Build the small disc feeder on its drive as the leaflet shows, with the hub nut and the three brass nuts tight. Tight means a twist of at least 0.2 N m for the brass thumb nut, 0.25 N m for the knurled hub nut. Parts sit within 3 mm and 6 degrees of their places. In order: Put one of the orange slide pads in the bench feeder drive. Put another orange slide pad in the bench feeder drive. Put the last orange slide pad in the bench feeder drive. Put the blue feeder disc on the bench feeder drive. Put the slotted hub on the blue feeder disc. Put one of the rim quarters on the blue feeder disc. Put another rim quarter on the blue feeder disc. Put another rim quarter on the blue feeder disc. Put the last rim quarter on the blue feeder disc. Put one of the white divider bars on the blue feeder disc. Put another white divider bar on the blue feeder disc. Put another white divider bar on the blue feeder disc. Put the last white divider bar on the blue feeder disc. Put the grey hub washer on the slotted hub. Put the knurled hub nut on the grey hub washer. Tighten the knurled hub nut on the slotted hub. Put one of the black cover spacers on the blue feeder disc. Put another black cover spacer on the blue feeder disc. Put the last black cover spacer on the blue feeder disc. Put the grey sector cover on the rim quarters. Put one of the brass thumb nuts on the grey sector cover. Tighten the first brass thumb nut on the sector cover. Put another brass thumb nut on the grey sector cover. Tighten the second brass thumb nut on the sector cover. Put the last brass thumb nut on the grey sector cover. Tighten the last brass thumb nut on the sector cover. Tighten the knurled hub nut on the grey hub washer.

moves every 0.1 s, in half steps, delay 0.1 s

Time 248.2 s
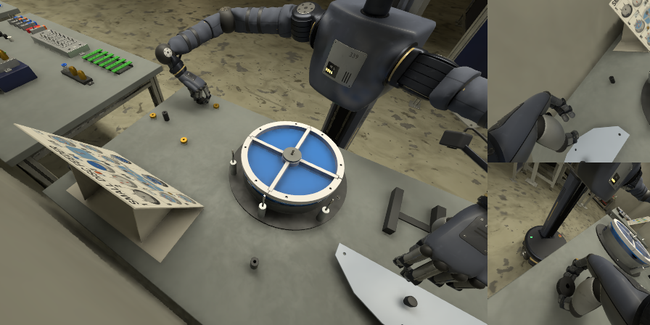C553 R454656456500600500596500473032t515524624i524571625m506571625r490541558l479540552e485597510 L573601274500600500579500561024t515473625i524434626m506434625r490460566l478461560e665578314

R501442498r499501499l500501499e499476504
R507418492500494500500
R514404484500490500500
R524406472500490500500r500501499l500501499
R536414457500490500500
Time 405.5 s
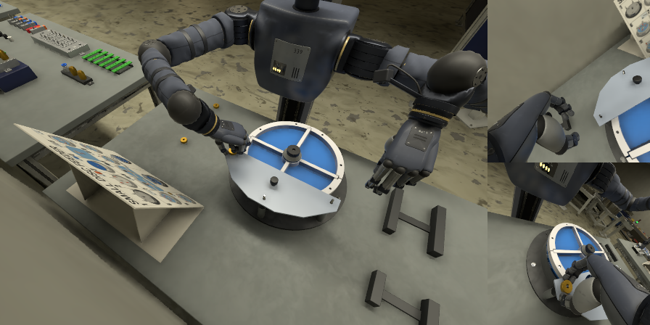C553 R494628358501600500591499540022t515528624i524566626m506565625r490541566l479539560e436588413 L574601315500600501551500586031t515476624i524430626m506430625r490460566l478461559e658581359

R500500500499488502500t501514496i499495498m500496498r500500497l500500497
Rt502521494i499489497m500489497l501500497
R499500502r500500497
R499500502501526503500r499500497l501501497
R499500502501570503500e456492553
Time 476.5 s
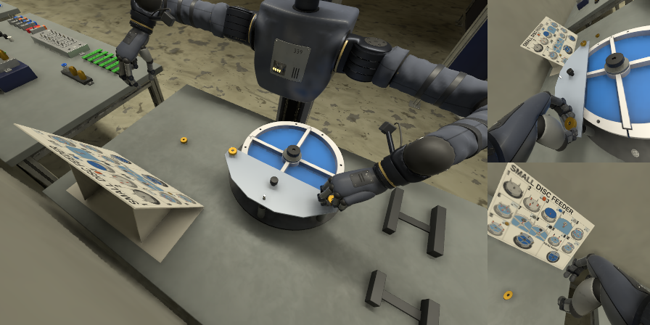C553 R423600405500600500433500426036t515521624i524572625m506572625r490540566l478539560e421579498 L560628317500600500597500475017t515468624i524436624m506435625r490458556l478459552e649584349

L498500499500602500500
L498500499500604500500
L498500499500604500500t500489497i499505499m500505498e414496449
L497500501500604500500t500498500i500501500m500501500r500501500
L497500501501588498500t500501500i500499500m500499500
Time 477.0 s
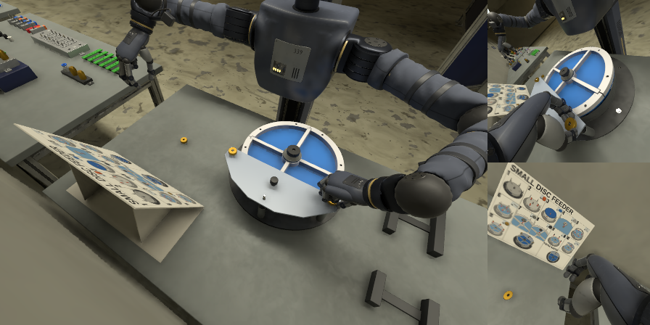C553 R423601405500600500433500426036t515521624i524572625m506572625r490540566l478539560e421579498 L560628316499600500536501407019t516470624i523436625m505435625r490457556l478458551e629583336

L497500501499548497500t500502500i500497500m500497500
Lt499502500i500496500m500495500
Lt499505500i500494500m500494500r500500502l500501501
Lt499507500r500501504l501502503
Lm501498500l501502506
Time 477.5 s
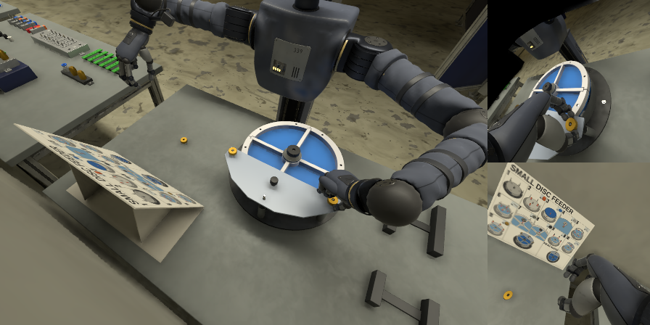C553 R423601405500600500433500426036t515521624i524572625m506572625r490540566l478539560e421579498 L560628317500600500515500401030t515475624i524430625m505429625r490458557l478459552e624584334

L500500500500498500500t500503500r500501506
L500500500500466500500i500499500e524492510
L502500501500426500500r500501505l500500502
L504500501500402500500r500500502l500500502
L504500501500396500500r500500502
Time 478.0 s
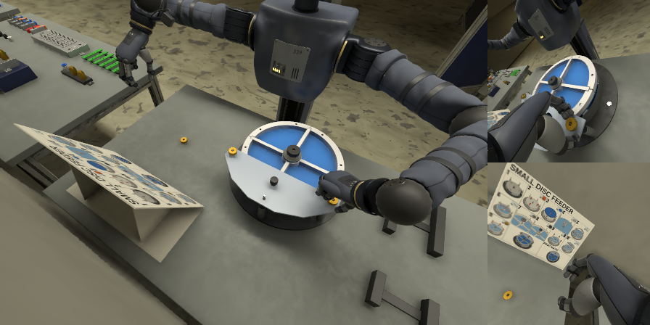C553 R423601405500600500433500426036t515521624i524572625m506572625r490540566l478539560e421580498 L559628317500600500549500413036t515479624i524428625m506428625r490460565l479461558e634583339

L504500501499396502500
L502498501499396502500e576496556
L499498502499398502500
L499498502499400502500
L501500503499404502500
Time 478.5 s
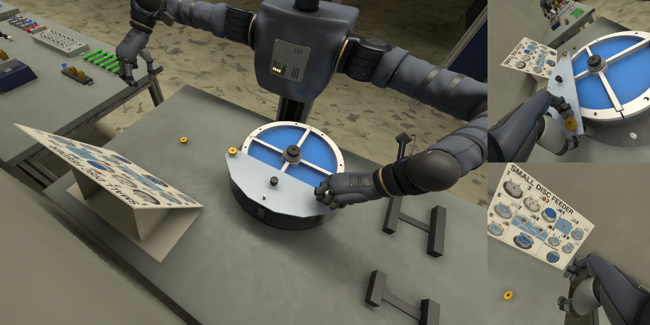C553 R423601405500600500433500426036t515521624i524572625m506572625r490540566l478539560e421579498 L560628317501600500599499489036t515479624i524428625m506428625r490460566l479461559e652584352

L499500502499410502500
L499500502499414502500
L499498502500416500500
L497498501500414500500
L497500501500408500500
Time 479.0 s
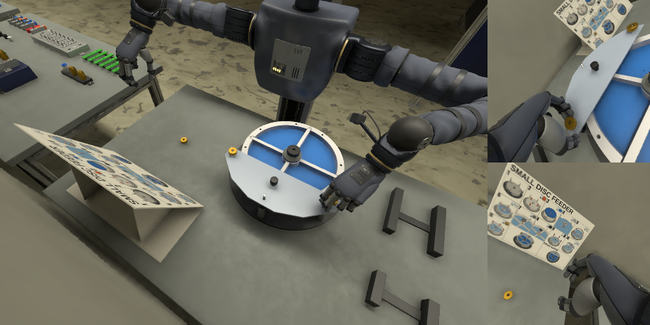C553 R423601405500600500433500426036t515521624i524572625m506572625r490540566l478539560e421579498 L560628317500600500575500566036t515479624i524428625m506428625r490460566l479461559e655584355

L498500499500404500500t500497500i500502500m500502500e452486456
L498500499500400500500t500489500i500510500m500510500
L498498499499400497500t500488500i500511500m500511500
L498500499499432497500t500495499i500502500m500501500
L499502502501478498500t501492497i499503498m499502498r500500497l500500498
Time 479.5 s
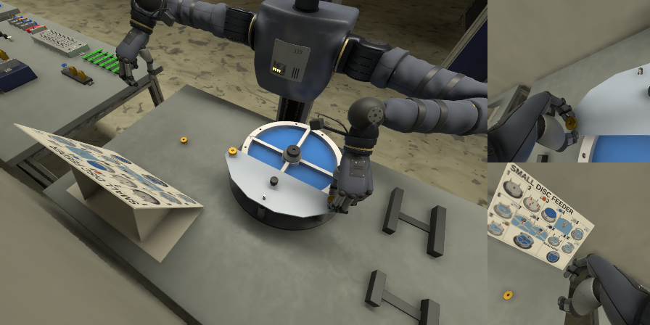C553 R423601405500600500433500426036t515521624i524572625m506572625r490540566l478539560e421579498 L559628317499600499495501600021t514471625i524435626m507434626r490460566l479461559e640581342

L503502503501530498500t503484494i499505497m499506496
L504500501501572498500t503483494i499507497m500508496r500500497l501500497
L502500501500594500500t502483495i499510498m500510497r500500497
L502498501502600501500t500485495l501499498
L502498501500596500500r500500497l500499498
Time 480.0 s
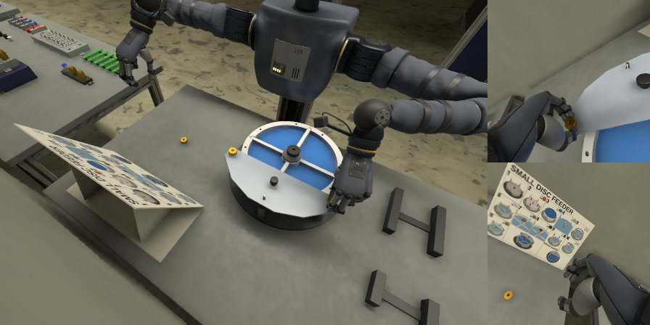C553 R423601405500600500433500426036t515521624i524572625m506572625r490540566l478539560e421579498 L560629317500600500545500590018t517467623i524435625m506435624r490460562l479461556e653584353

L500500500499590502500i498510497r500500497l500500498
L500500500501588503500t499485495l500500498
Re500502500 L500500500501586503500r500499497l500499498e498494499
L500500500500586500500
L500500500500590500500
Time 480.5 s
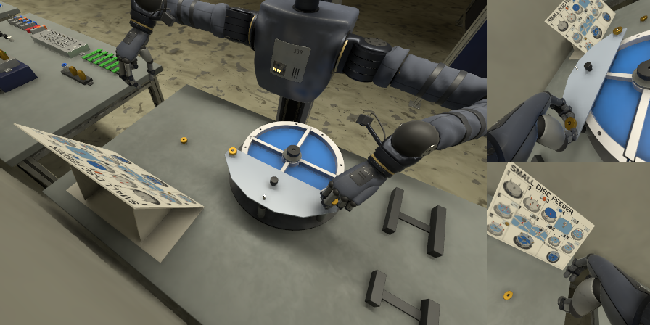C553 R423601405500600500433500426036t515521624i524572625m506572625r490540566l478539560e421580498 L560628317500600500598500520018t515468623i524436625m506435625r491459557l479459552e655584355

L500500500500596500500i499508498r499499499l500499499
L500498500500600500500
L498500499500602500500
L498500499500604500500r500499499e424494446
L497500501500604500500t500486496i499507498m500507498
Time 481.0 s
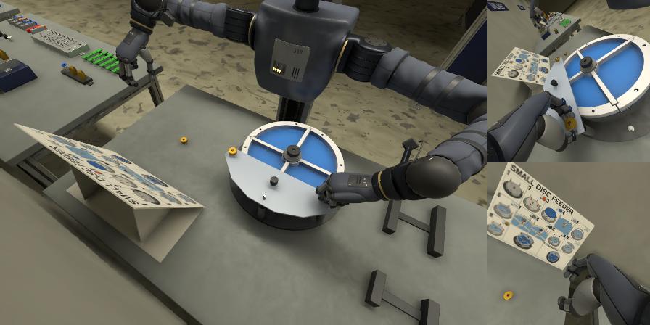C553 R423601405500600500433500426036t515521624i524572625m506572625r490540566l478539560e421579498 L560629316500600500581500441018t515469623i524436625m506436625r490458556l478458551e640583342

L497500501500602500500t500494498i500503499m500503499
L497500501500600500500t500500499i500499500m500499500r500501500e416496460
L499500502501568498500t500501500i500497500m500497500
L500498500499522497500t500502500i500496500m500496500
L502498501498470499500t499502500i500495500m500495500
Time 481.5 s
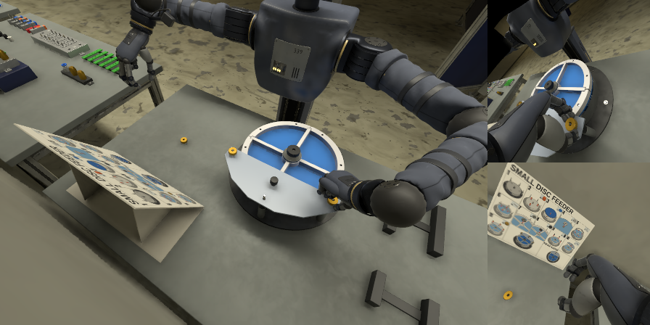C553 R423601405500600500433500426036t515521624i524572625m506572625r490540566l478539560e421579498 L559628317500600501517501401024t516472624i524434625m506433625r490459556l478458551e624583334

L502500501498426499500t499506500i500495500m500495500r500500503l500501503
L504502499500404500500r500501504e576502537
L504500499500398500500i500498500r500501507l501502506
L502498501500396500500l500501503
L501498503500396500500r500500504l500500503
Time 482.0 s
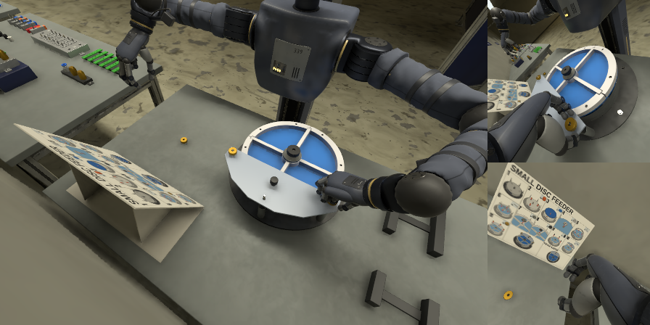C553 R423601405500600500433500426036t515521624i524572625m506572625r490540566l478539560e421579498 L560628317500600500578500437034t514478624i524428625m506428625r490460562l479460556e642584344

L501500503497398501500l500500502
L501500503497398501500r500500502
L499498502499404502500
L499498502499410502500
L499500502499414502500l501501501
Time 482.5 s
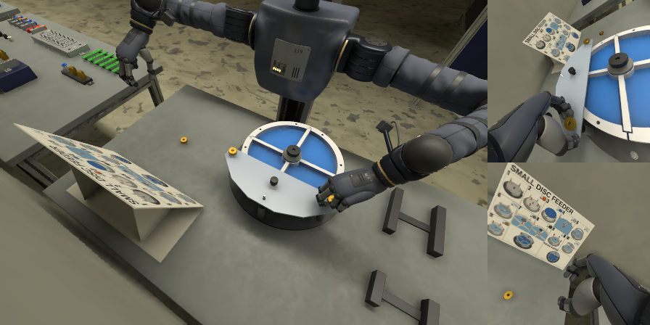C553 R423601405500600500433500426036t515521624i524572625m506572625r490540566l478539560e421579498 L560628317500600501597499524035t514478624i524428625m506428625r490460566l478460559e655584356

L499500502500414500500
Re502500501 L497500501500414500500e488490487
L497498501498410499500
L498498499498404499500t501499501i500501501m501501501
L498500499500400500500t501490501i500510501m501510501
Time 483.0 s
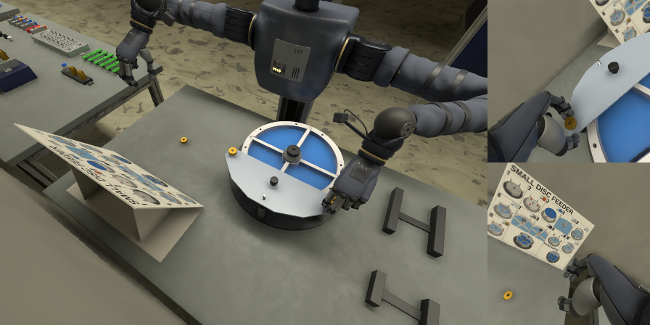C553 R423601405500600500433500426036t515521624i524572625m506572625r490540566l478539560e421579498 L560628317500600500540500591035t515478624i524428625m506428625r490460566l479461559e651582351

L496500499500400500500t500489500i500511500m500511500
L498500499499432497500t500494499i499504499m500503499e434484454
L499500502501472498500t501490497i499504498m499504497r500500498l500500498
Lt503482494i499506497m499508496r500500497
Lt503482493i499508497m499510496r500500497l501500497
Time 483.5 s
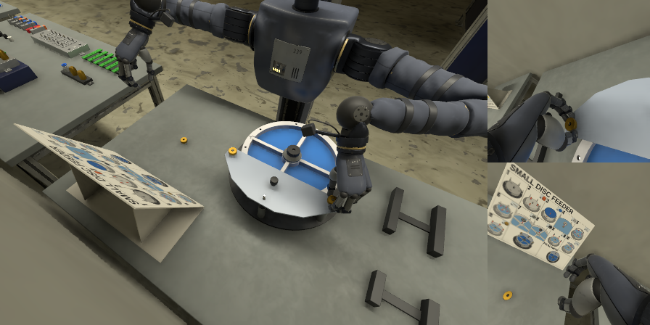C553 R423601405500600500433500426036t515521624i524572625m506572625r490540566l478539560e421579498 L559628317499600500492500600019t515468624i524435625m506435625r490460564l479461558e639580342

L502500501501502498500t502482494i498511497m500511496r500500497
L500500500501534498500r500500497l501499497
L502500501501574498500r500500497
L504500501500596500500m500509497r500500497l500500498
L504500501499600502500t501482494r500499497l500500498
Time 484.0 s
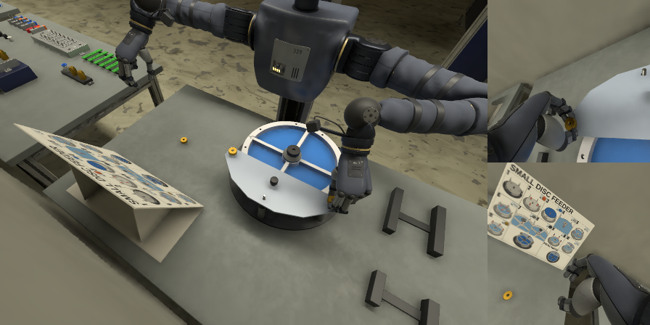C553 R423601405500600500433500426036t515521624i524572625m506572625r490540566l478539560e421579498 L560629317501600500527500596017t516468624i524436625m506436625r490460560l479460554e649582350

L502500501501596503500
L502500501502590501500
L502500501500586500500r499499498l500499499
L502500501499586502500
L500500500501586503500
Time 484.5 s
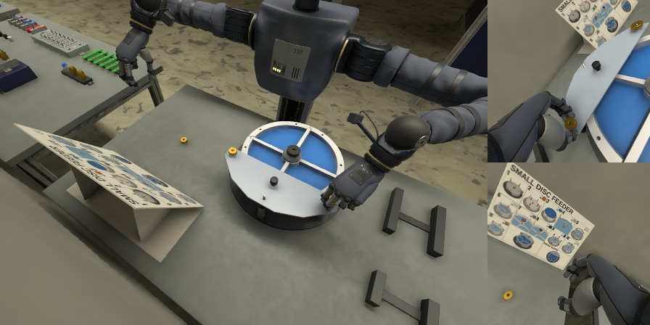C553 R423601405500600500433500426036t515521624i524572625m506572625r490540566l478539560e421579498 L560628317501600500591500542017t515468624i524436625m506435625r490459557l479460552e656584356

L500500500502590501500r500498499l500499499e471494473
L500500500500596500500
L500500500500600500500
L500500500500602500500e432496447
L498500499500604500500
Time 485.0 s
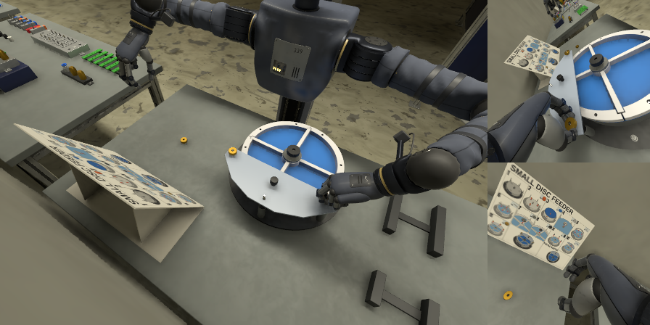C553 R423601405500600500433500426036t515521624i524572625m506572625r490540566l478539560e421579498 L560629317500600500586500449017t515468624i524436625m506435625r490457556l478458551e644583345

L498500499500604500500t501485495i499508498m500508497
L497500501500602500500t500493498i500503499m500503499e415494453
L497500501498600499500t500501500i500499500m500499500
L499498502499568497500t500501500i500498500m500498500
L499500502499522497500t500502500i500497500m500496500
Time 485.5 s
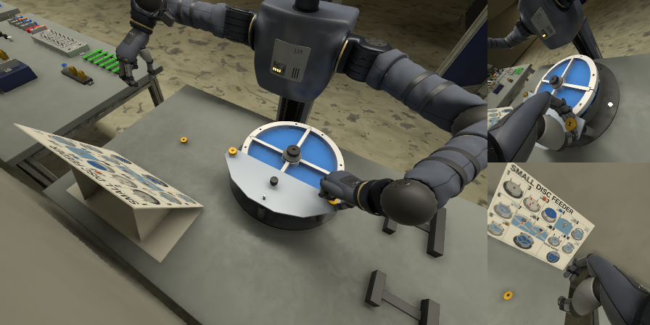C553 R423601405500600500433500426036t515521624i524572625m506572625r490540566l478539560e421579498 L560628316499600500520501402021t515471624i524435625m506435625r490457556l478458551e625582334

L502500501498470499500t499502500i500496500m500495500
L502500501498426499500t499506500i500494500m500494500r500502504l500501503e555500523
L504500501500404500500t500506500
L502500501500398500500i500497500r500502507l501502506
L502500501500396500500
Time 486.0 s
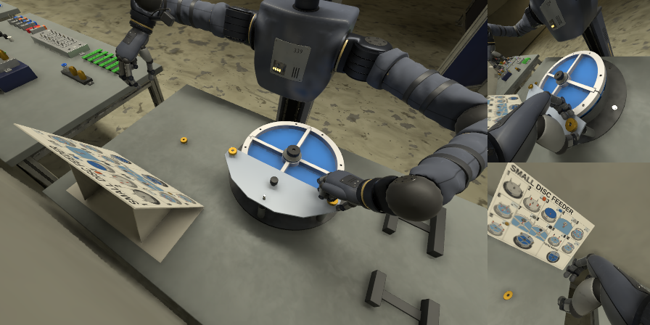C553 R423601405500600500433500426036t515521624i524572625m506572625r490540566l478539560e421579498 L560629317501600500564500424034t515478624i524429625m506428625r490459559l478459554e638583341

L502500501499396502500r500500504l500500503
L502500501499398502500r500500502l500500502
L501498503497400501500r500500502
L499498502497404501500
L497498501499410502500l500500501
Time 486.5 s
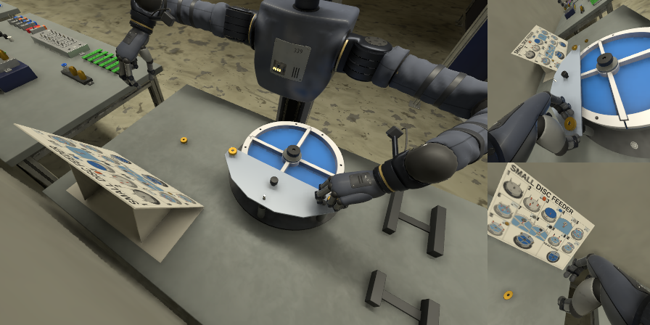C553 R423601405500600500433500426036t515521624i524572625m506572625r490540566l478539560e421579498 L560629317501600500599499516036t515479624i524428625m506428625r490460565l478461559e654584354

L497500501499414502500
L499500502499414502500
Re502500501 L499500502500414500500e489490488
L497498501500410500500
L498498499498404499500t500498500i500502500m500502500
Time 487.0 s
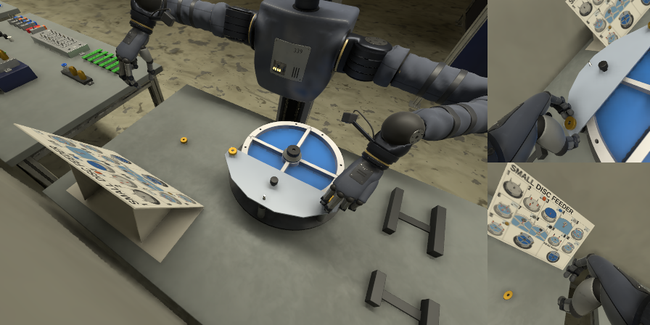C553 R423601405500600500433500426036t515521624i524572625m506572625r490540566l478539560e421579498 L560628317500600500556500583036t515479624i524428625m506428625r490459566l478461559e654583354

L497500501500400500500t500489500i500510500m500510500
L496500499500400500500t500488500i500511500m500511500e414478436
L498500499499432497500t500497500i499501500m500501500
L500500500501476496500t501494498i499502499m500502498r500500498l501500498
L503500503503530499500t502485495i499505498m500506497r500500497
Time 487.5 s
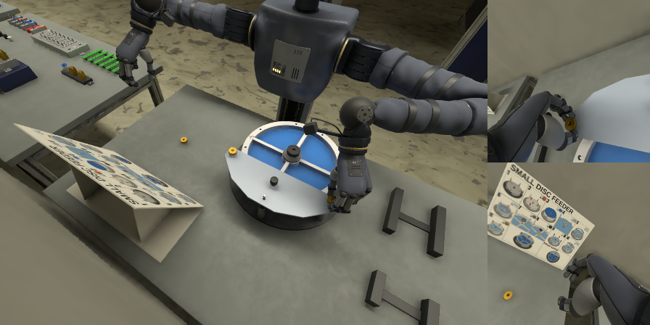C553 R423601405500600500433500426036t515521624i524572625m506572625r490540566l478539560e421580498 L559628317500600499494501600022t515471624i524435625m506433626r490459566l478461559e639579342

L504500501501572498500t502483494i499508497m500508496r500500497l501500497
L504500501500594500500t501483494i499510497m500511496r500500497
L502500501500600500500i498511497m500510497r500500497l501500498
L503498499499596502500t499484495r500500497l500500498
L503498499499590502500r500500497l500500498
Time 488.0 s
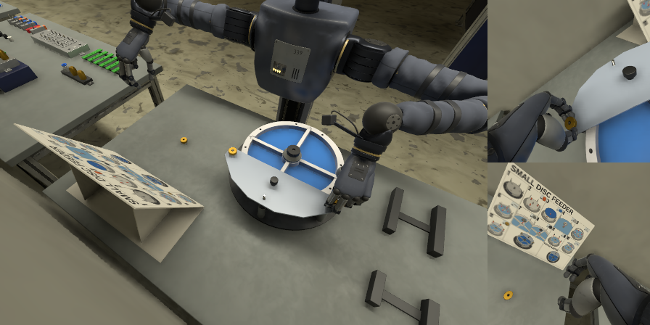C553 R423601405500600500433500426036t515521624i524572625m506572625r490540566l478539560e421580498 L560629317501600500560499580017t517468623i524435625m506435625r490460561l479461555e655584355

L503500499499588502500l500500498
L501500498502586501500r500499497l500499498e498494499
L501498498502586501500
L501500498499592502500
L500500500499596502500i499510497r499499499l500499499
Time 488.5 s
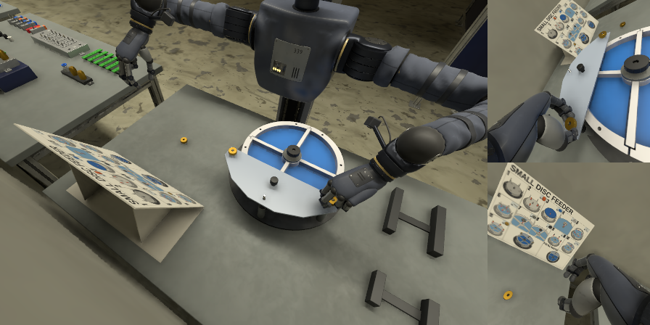C553 R423601405500600500433500426036t515521624i524572625m506572625r490540566l478539560e421579498 L560629317501600500599499511017t516468624i523436625m506435625r490459557l479460552e653583353

L500500500502600501500
L498500499502602501500e434494447
L498500499500602500500t500483494r500499499l500499499
L498498499500604500500t500485495i499507498m500508497
L497498501501604498500t500494498i499503499m500503499e415496453
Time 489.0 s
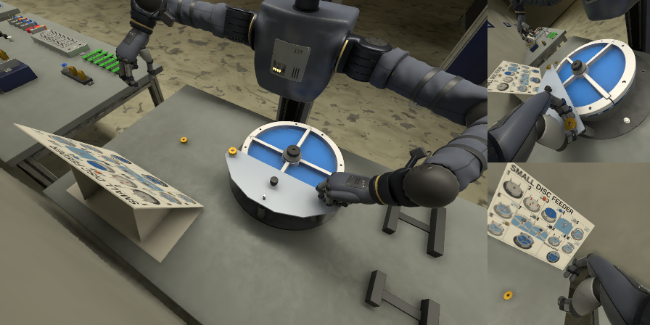C553 R423601405500600500433500426036t515521624i524572625m506572625r490540566l478539560e421579498 L560629316499600500568500427017t515469624i524437625m506435625r490458556l478458551e636583340

L497500501501600498500t500501500i500499500m500499500r500501501l500501501
L497498501498568499500t500501500i500498500m500498500
L499498502498528499500t500502500i500497500m500496500
Lt499502500i500496500m500495500
Lt499506500i500494500m500495500r500500503l501500501
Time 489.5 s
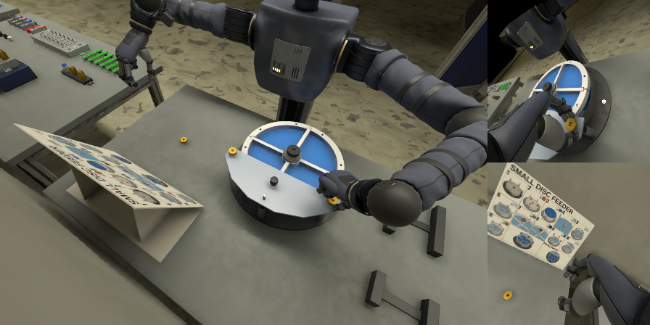C553 R423601405500600500433500426036t515521624i524572625m506572625r490540566l478539560e421579498 L560628317499600500515500401025t516473624i524434625m506432625r490459557l478459552e624582334

Lt499507500r500501504l501503503
Lt500505500m500498500r500501503l501502504
L500500500500498500500t500502500r500501505l501502503
L500500500500466500500i500499500l500499504e526494511
L503502499500424500500r500500504l500499503
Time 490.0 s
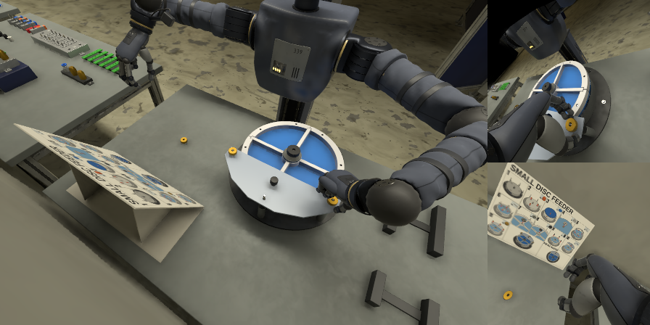C553 R423601405500600500433500426036t515521624i524572625m506572625r490540566l478539560e421579498 L559629317500600500525500403036t515479624i524428625m506428625r490460563l479461557e626582335

L504500501500402500500l500500503
L504498501500396500500r500500502
L502498501499396502500e580502551
L501500503499396502500
L501500503499398502500
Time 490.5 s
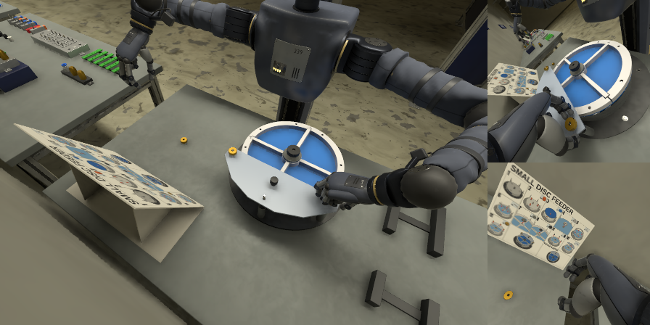C553 R423601405500600500433500426036t515521624i524572625m506572625r490540566l478539560e421579498 L560629317501600500593499462036t515479624i524428625m506428625r490460566l478461560e646583347

L501500503499400502500
L499498502499406502500
L499498504499412502500
L499500504499414502500
L499500502499414502500
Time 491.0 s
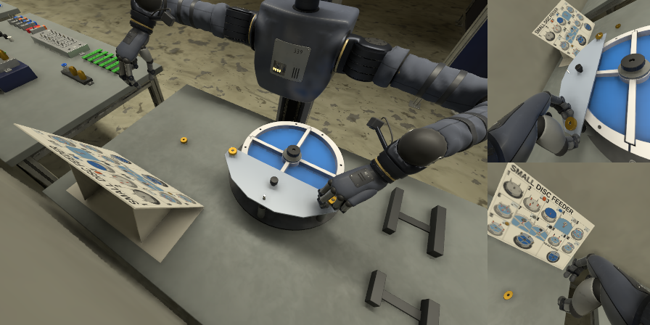C553 R423601405500600500433500426036t515521624i524572625m506572625r490540566l478539560e421579498 L560629317500600500589500546036t515479624i524428625m506428625r490460566l478461560e656584356

L497500501500412500500e487488489
L497498501500408500500
L498498499500404500500t500498500i500501500m500502500
L498500499500400500500t500490500i500510500m500510500
L498500499500400500500t500489500i500511500m500511500
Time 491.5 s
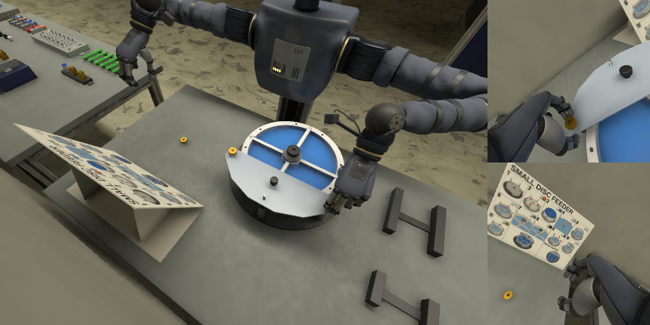C553 R423601405500600500433500426036t515521624i524572625m506572625r490540566l478539560e421579498 L560629318499600500532500595034t515478624i524429625m506429625r490460566l478461560e647581348

L498500499501432498500t500498500i500502500m500501500
L500502500501478496500t501497499i499499499m500501498r500500499l501499499
L503502503501530498500t502489496i499502498m500505497r500500497l501500497
L504500501501572498500t502483494i499507498m500509497l501500497
L504500501500594500500m500508497r500500497
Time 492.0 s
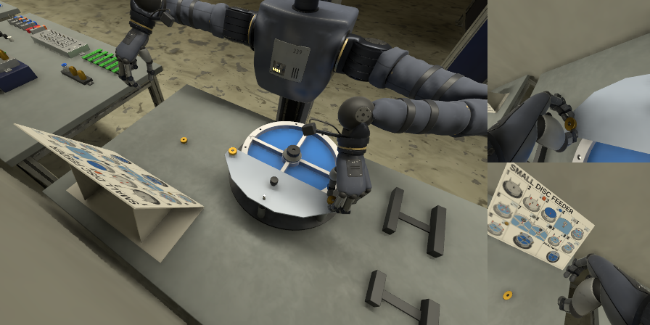C553 R423601405500600500433500426036t515521624i524572625m506572625r490540566l478539560e421579498 L559629317500600500510500599019t517468623i524434624m506434624r490460564l479461558e646581346

L503500499500600500500t499485495i499509498m500510497r500500497l501500497
L503498499500596500500r500500497
L503498499499590502500r500500497l500500498
L503500499501588503500r500500497l500500498
L503500499501586503500
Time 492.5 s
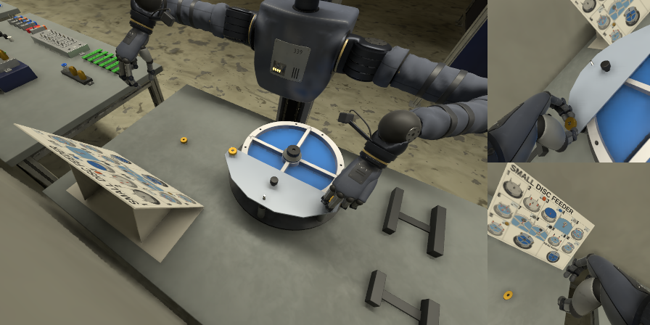C553 R423601405500600500433500426036t515521624i524572625m506572625r490540566l478539560e421579498 L560629317501600500582500557018t517468623i524436624m506435625r490460560l479461554e656584356

Re502500501 L501498498499586502500t499485495m499510496r500499498l500499498e486492485
L501500498500592500500
L501498498500596500500
L499498497502600501500t498485495r499499499l500499499
L499500497502602501500
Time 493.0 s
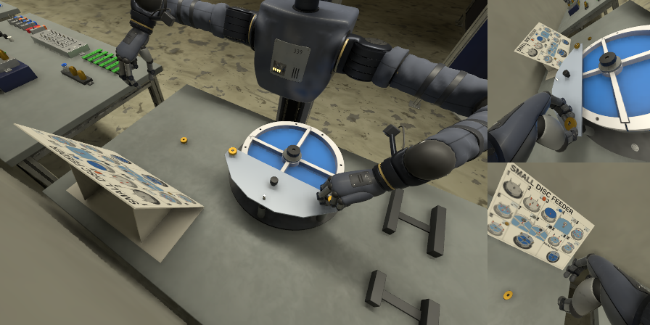C553 R423601405500600500433500426036t515521624i524572625m506572625r490540566l478539560e421579498 L560629317500600500597500476018t517468623i524436624m505435625r490460557l479460552e648583348

L498498499500602500500e424490446
L498498499500604500500t499487496i499506498m500508497r500499499l500499500
L496498499500604500500t500494499i500502500m500504499
L496498501500600500500t501500500i500499500m500499500r500501500l500501500
L497498501501566498500t500501500i500498500m500498500r500501501l500501500e445494477
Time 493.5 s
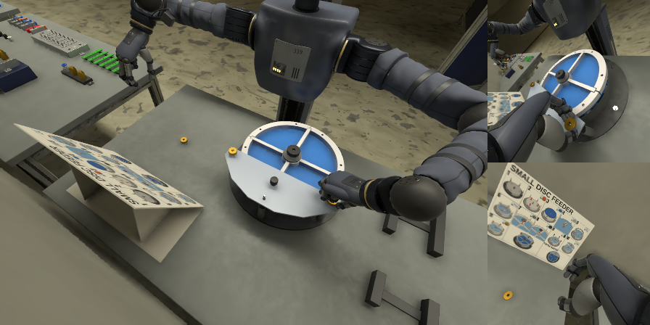C553 R423601405500600500433500426036t515521624i524572625m506572625r490540566l478539560e421579498 L560629316499600500536501407019t516470624i524436625m505435625r490458556l478458551e627582335

Lt499502499i500496500m500496500
L499500502499470497500t499503499i500495500m500495500
L502502501498426499500t499506500i500496500m500496500r500500503l500500502
L504500499500404500500t499506501i500497501m501497501r500501504l501501503
L504500501500398500500t499504501i500498501l501502504e582502545
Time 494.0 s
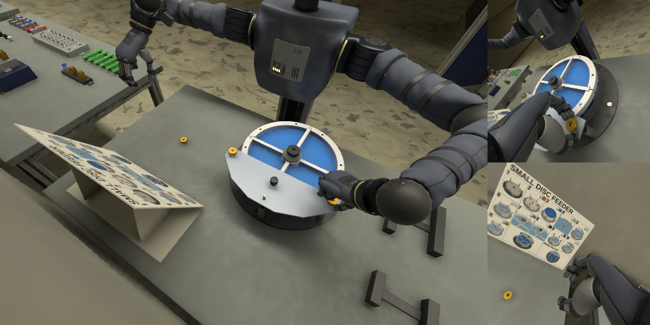C553 R423601405500600500433500426036t515521624i524572625m506572625r490540566l478539560e421579498 L560629316500600500549500413031t516476623i524430625m505429625r490460559l478460553e634582339

L502500501500396500500i500498500r500500505l501501505
L501498503499396502500m500499500
L501498503499398502500r500499503l500499503
L501498503499400502500r500500502l500500502
L499500502499404502500
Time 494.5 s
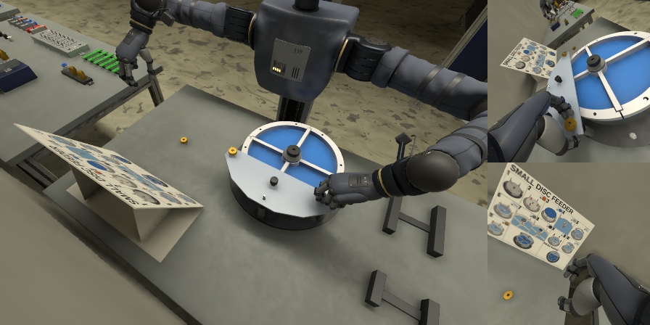C553 R423601405500600500433500426036t515521624i524572625m506572625r490540566l478539560e421579498 L560629317501600500599499489036t515479624i524428625m506428626r490460565l478461559e652583352

L499500502497410501500
L499498502500414500500
L497498501500414500500
L497500501500412500500e487492489
L497500501499410502500
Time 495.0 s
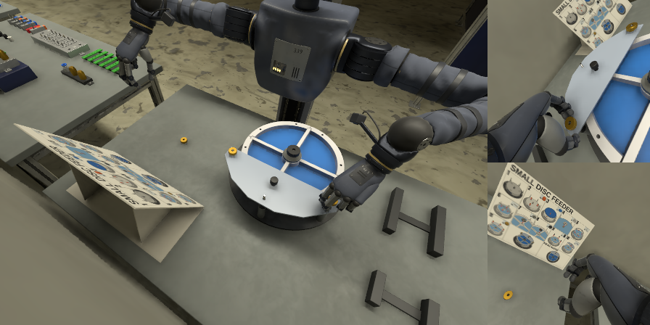C553 R423601405500600500433500426036t515521624i524572625m506572625r490540566l478539560e421579498 L560629317500600500575499566036t515479624i524428625m506427626r490460566l478461559e655583355

L498498499498404499500t500498500i500501500m500503499
L498500499501400498500t500489500i500510500m500511499e434478441
L498500499500400500500t500489500i500511500m500512500
L498500499499432497500t500489500i500511500m500510500
L499502502501472498500t500499499i499499500m500500499
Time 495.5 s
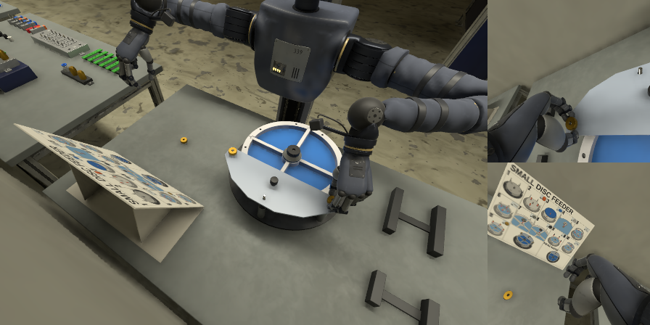C553 R423601405500600500433500426036t515521624i524572625m506572625r490540566l478539560e421579498 L559628317499600499498501600020t515471625i525436626m506435626r490460566l478461559e640579343

L503502503501494498500t502491496i498500498m500503496r500499498l501500498
L503502503t503483493i498504497m499508495r500500497
L499500502501502498500i499508497r500500497l501499497
L500500500503534499500t501484495i499510497m500510497r500500497
L502500501502574501500r500500497l501500498
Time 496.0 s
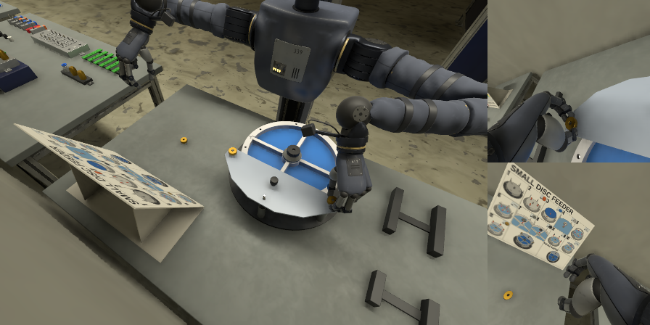C553 R423601405500600500433500426036t515521624i524572625m506572625r490540566l478539560e421579498 L559629317500600500502500600018t515468623i524435624m506435624r490460562l479460556e641580344

L504500501500596500500m500509497r500500497l500500498
L502500501500600500500i498509498r500500497l500500498
L500500500500596500500
L500500500501590503500r500499497l500499498
L502500501501586503500
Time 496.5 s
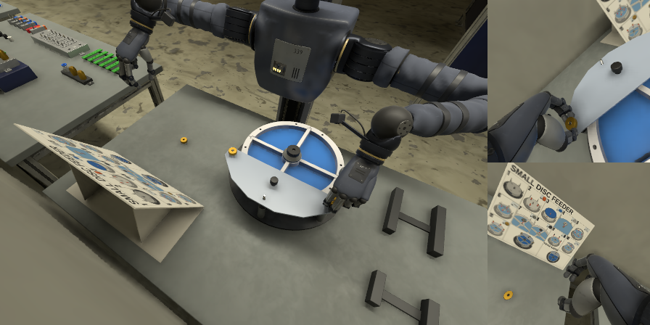C553 R423601405500600500433500426036t515521624i524572625m506572625r490540566l478539560e421579498 L560629317501600500573499569018t516468623i523435625m506436625r490460559l479460554e656584356

L502500501499586502500
L500500500500586500500t500484495r499499499l500499499e486494487
L499500502500592500500
L499500502500596500500t497484494r500499499l500499499
L500500500500600500500e446492454
